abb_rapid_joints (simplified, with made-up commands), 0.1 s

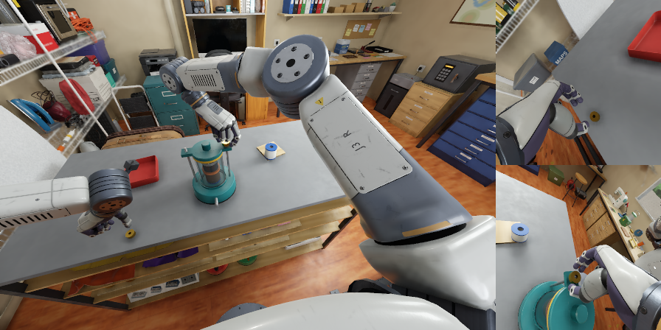R joints 112 -6 -126 49 123 -116 166, 583 -66 232, 0 0 -100, -56 -83 0, 33, tips 15 23 124, 23 71 125, 6 71 125, -10 40 66, -22 39 59. L joints 104 51 -121 124 66 -100 148, 448 301 87, 0 0 -100, -26 -97 0, 40, tips 15 -19 124, 23 -74 125, 6 -75 125, -10 -40 66, -21 -39 60. Torso joints 675. Base. Camera 128 -21 568, 68 -18 -71, -26 -97 0
T_ROB_R: MoveAbsJ [112.1,-5.6,-125.8,48.6,123.2,-115.7,165.7], v10, fine, tool0;
T_ROB_R: g_MoveTo 32.9;
T_ROB_R: Set_thumb [15.3,22.8,123.9];
T_ROB_R: Set_index [23.5,70.6,125.2];
T_ROB_R: Set_middle [6.4,70.8,125.0];
T_ROB_R: Set_ring [-9.7,40.1,65.8];
T_ROB_R: Set_little [-21.6,39.3,59.2];
T_ROB_L: MoveAbsJ [103.9,51.4,-120.8,124.1,66.2,-100.1,148.2], v10, fine, tool0;
T_ROB_L: g_MoveTo 40.4;
T_ROB_L: Set_thumb [14.9,-18.9,123.9];
T_ROB_L: Set_index [23.3,-73.9,125.4];
T_ROB_L: Set_middle [6.3,-74.7,125.3];
T_ROB_L: Set_ring [-9.7,-40.2,65.8];
T_ROB_L: Set_little [-21.5,-39.2,59.6];
Set_torso [674.6];
Set_base [0.0,0.0,0.0];

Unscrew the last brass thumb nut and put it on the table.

T_ROB_R: MoveAbsJ [112.2,-5.5,-125.7,48.9,123.1,-115.6,165.6], v20, fine, tool0;
T_ROB_R: g_MoveTo 28.4;
T_ROB_R: Set_thumb [15.3,26.8,123.9];
T_ROB_R: Set_index [23.5,66.6,125.2];
T_ROB_R: Set_middle [6.4,66.8,125.0];
T_ROB_R: Set_ring [-9.8,39.9,65.0];
T_ROB_R: Set_little [-20.9,38.7,59.3];
T_ROB_L: MoveAbsJ [103.9,51.4,-120.8,124.2,66.2,-100.1,148.3], v10, fine, tool0;
T_ROB_L: g_MoveTo 40.8;
T_ROB_L: Set_thumb [14.5,-18.2,123.7];
T_ROB_L: Set_index [23.1,-74.2,124.8];
T_ROB_L: Set_middle [6.3,-75.2,125.0];
T_ROB_L: Set_ring [-9.7,-40.3,65.6];
T_ROB_L: Set_little [-21.4,-39.4,59.6];
